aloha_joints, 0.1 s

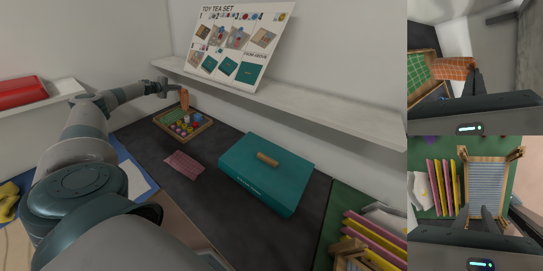R joints 100 79 -85 135 -78 97 -21, 393 -387 982, 0 3 -100, -98 21 0, 37. L joints 68 75 -76 56 -22 25 16, 756 767 985, 95 -8 -30, 29 -2 96, 3. Torso joints 648. Base. Head 38 42. Camera 120 52 1379, 58 46 -67, 62 -79 0
[1.188, 1.309, -1.326, 0.983, -0.383, 0.428, 0.276, 0.02, 1.738, 1.386, -1.488, 2.356, -1.363, 1.695, -0.367, 0.29, 0.648, 0.000, 0.000, 0.000, 0.663, 0.734]

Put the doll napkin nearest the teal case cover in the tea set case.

[1.183, 1.316, -1.338, 1.007, -0.390, 0.411, 0.289, 0.04, 1.738, 1.386, -1.488, 2.355, -1.363, 1.695, -0.367, 0.29, 0.648, 0.000, 0.000, 0.000, 0.662, 0.734]
